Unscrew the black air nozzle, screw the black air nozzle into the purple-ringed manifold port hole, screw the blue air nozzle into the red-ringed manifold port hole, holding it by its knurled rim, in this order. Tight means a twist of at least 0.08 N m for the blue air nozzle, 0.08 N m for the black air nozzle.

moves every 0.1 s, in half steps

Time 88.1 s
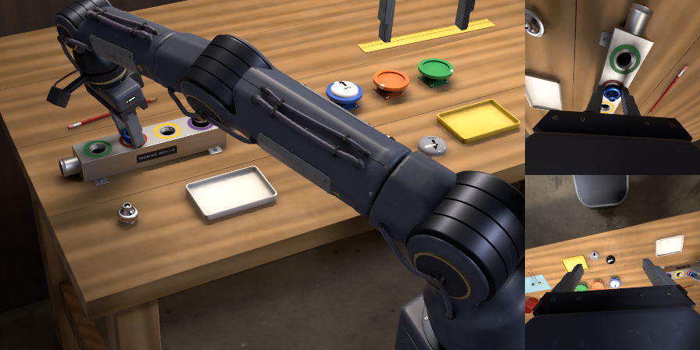C537 R560647526500600500406500467110e633582498 L452706543520597516437500578039e493637476

L510498503501476498500
L504496498500456500500
L502496497500432500500
L500498497500412500500
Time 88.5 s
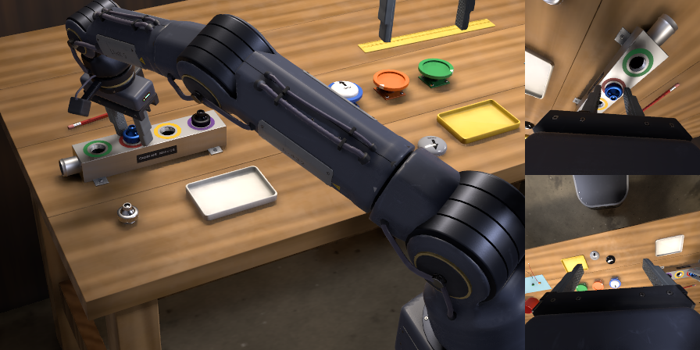C537 R560647526500600500405500467110e633582498 L453706543512597523412500547041e493628471

L501496498500404500500
L503496500500400500500
L501496498500402500500
L500496500500402500500
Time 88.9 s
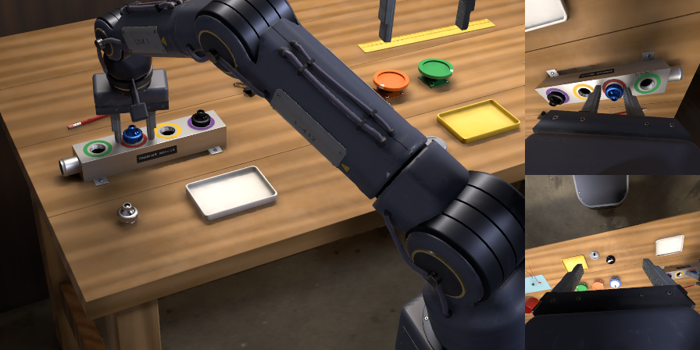C537 R560647526500600500405500467110e633582498 L453706543494597525403500474041e498616471

L500496500500402500500
L501496498500402500500
L502498497500400500500
L502498497500402500500
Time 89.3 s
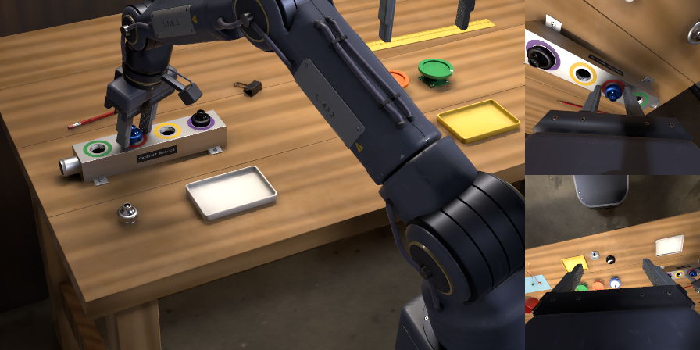C537 R560647526500600500405500467110e633582498 L452706543479597514446501416041e508613479

L501496498499400502500
L501496498499400502500
L502498497500400500500
L502498497502406501500
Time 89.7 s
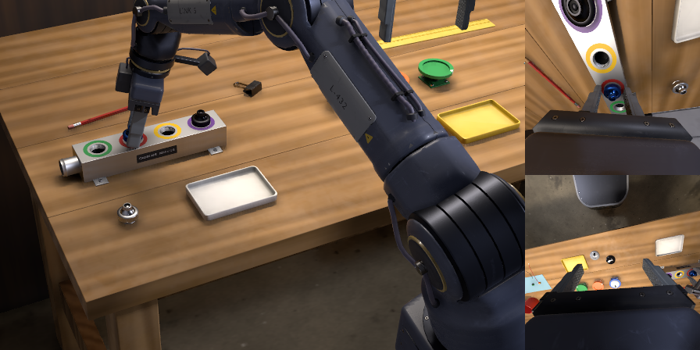C537 R560647526500600500405500467110e633582498 L452705542475597496517500401041e516619489

L504498498502422501500
L504498498500442500500
L502498497500462500500
L501498498500480500500
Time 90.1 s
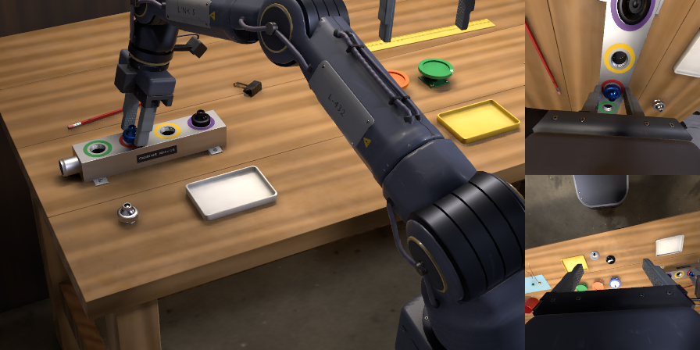C537 R560647526500600500405500467110e633582498 L452705542478597487553500415041e516628493

L502498497500492500500
hold
hold
hold
L503498500500500500485
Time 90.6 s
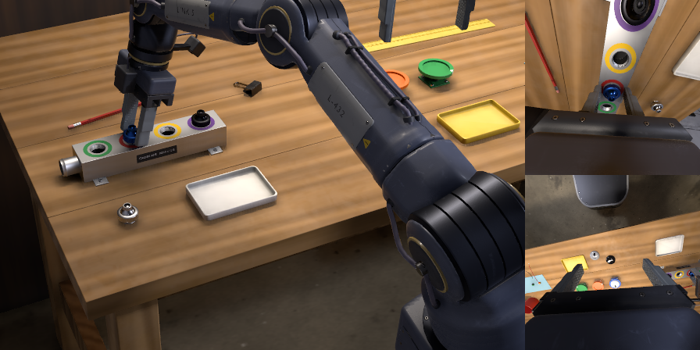C537 R560647526500600500405500467110e633582498 L452705542478597486555500416041e516629493

L501498498500504500500
L501498498500518500500
L503496500500536500500
L503496500500558500500
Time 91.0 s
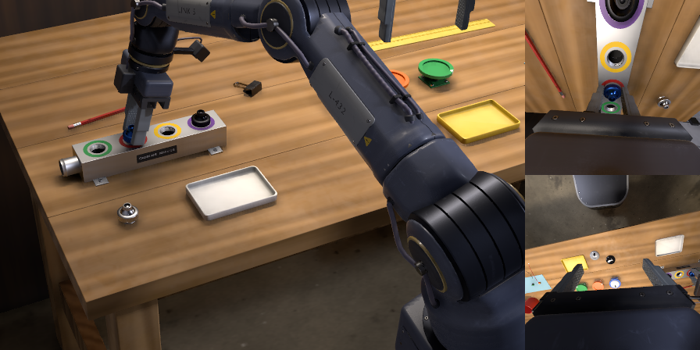C537 R560647526500600500405500467110e633582498 L452706542476597490537500407031e516626493

L503496500500574500500
L503496500500582500492
L503496500500584500500
L502496501500584500500
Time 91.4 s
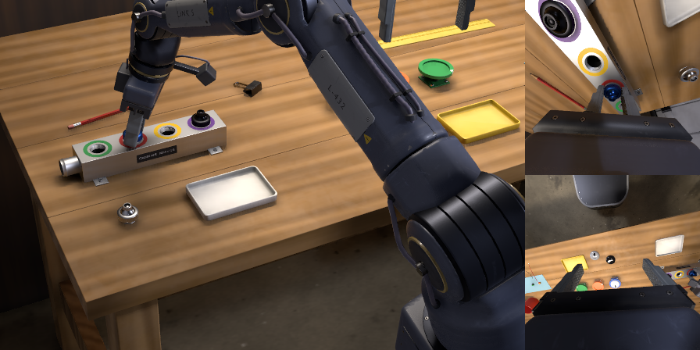C537 R560647526500600500405500467110e633582498 L452706542475597506478500403031e515616487

L502496501500582500500
L503496502500584500500
L503496502500582500500
L503496502500584500500
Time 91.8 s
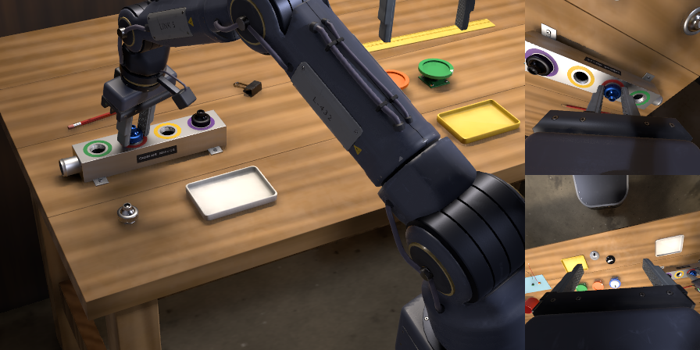C537 R560647526500600500405500467110e633582498 L452706542483597519425500434031e507613478

L505496504502584501500
L505496504503584500500
L505496504501582498500
L506496505500582500500
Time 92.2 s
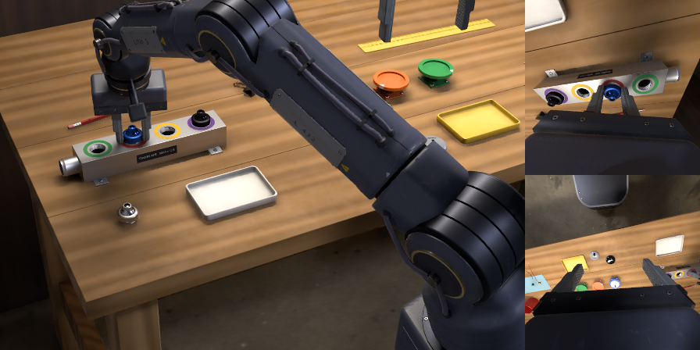C537 R560647526500600500405500467110e633582498 L452706542498597525400500491031e498616471

L506496505500584500500
L506496505503582500500
L506496505503578500500
L508496503501566498500
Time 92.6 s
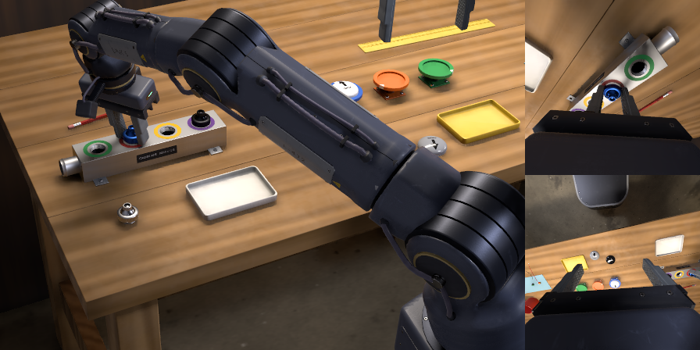C537 R560647526500600500405500467110e634582498 L452706542512597522413500549031e493626470

L508496503501548498500
L508496503501526498500
hold
hold
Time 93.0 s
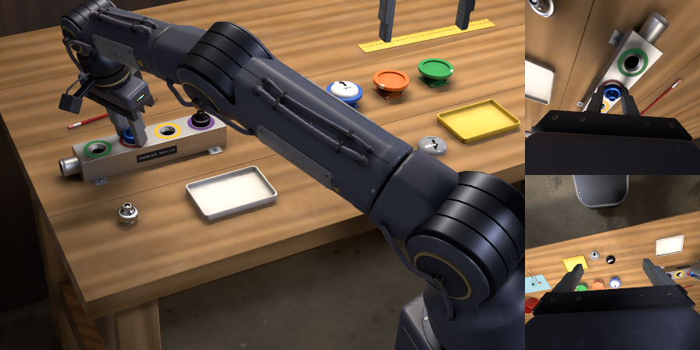C537 R560647526500600500405500467110e634582498 L452706542516597519422500563031e493631473

L504498498500500500500
hold
hold
hold
L504498498500500500500
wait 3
L503498500500500500510
L504496501501498498500
L508496503501492498500
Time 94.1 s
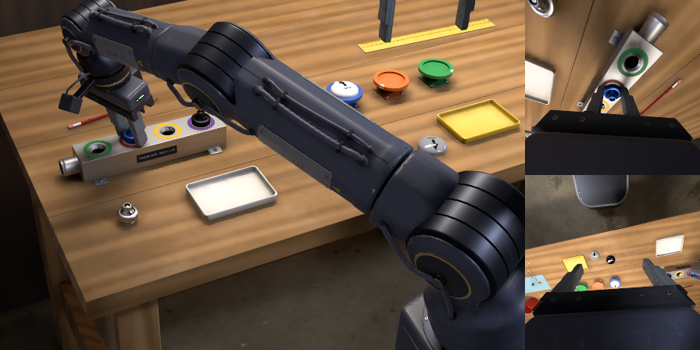C537 R560647526500600500406500467110e633582498 L452706542516597519422500562031e493632473

L508496503501476498500
L506496505503454500500
L500496500502428501500
L500496497500408500500
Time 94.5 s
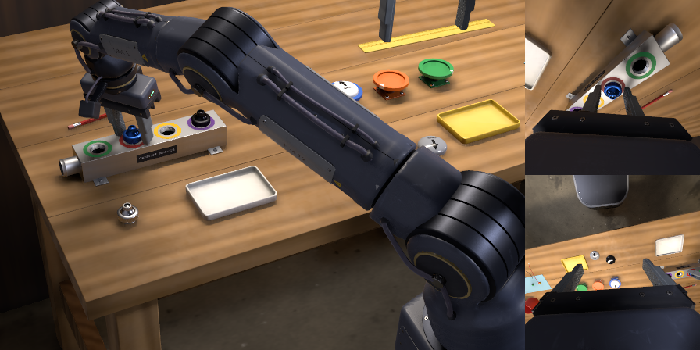C537 R560647526500600500405500467110e634582498 L452706543509597525406500533041e494624470

L501496498500396500500
L501498498500394500500
L501498496500396500500
L501496496500396500500
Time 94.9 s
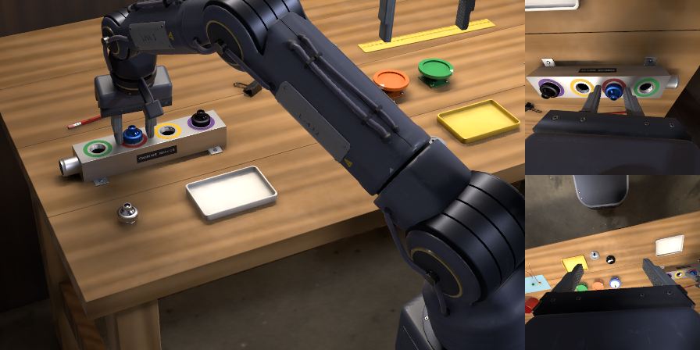C537 R560647526500600500405500467110e633582498 L452706543489597524409500457041e502614473

L500496497500394500500
L501498498500394500500
L501496498500394500500
L502496497500396500500
